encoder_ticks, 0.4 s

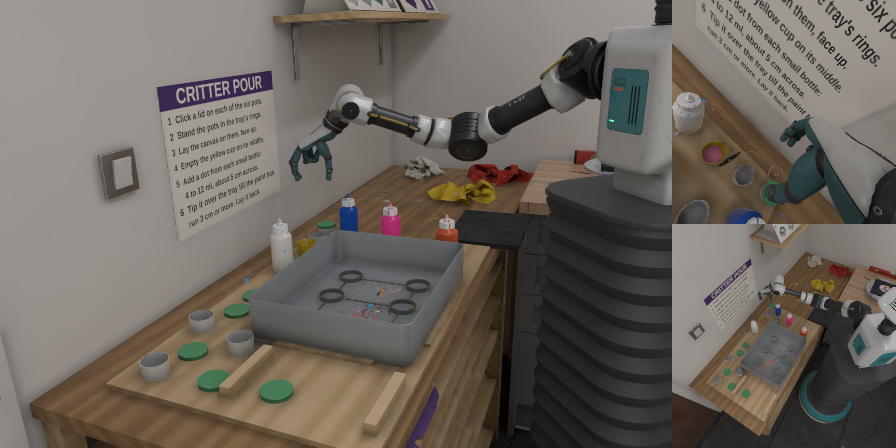R joints 31 50 75 35 -74 14, 508 -619 210, 0 0 -100, 89 -46 0, 68, tips 15 5 125, 24 88 125, 6 88 125, -10 40 66, -21 39 60. Torso joints 445. Base. Camera 828 847 568, -24 -92 -32, -96 26 -4
2398,2621,2899,2450,1202,2212,68,15,5,125,24,88,125,6,88,125,-10,40,66,-21,39,60,445,0,0,2048

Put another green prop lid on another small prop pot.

2446,2540,2909,2366,1161,2217,68,15,6,125,24,88,125,6,88,126,-10,40,66,-21,40,60,445,0,0,2048
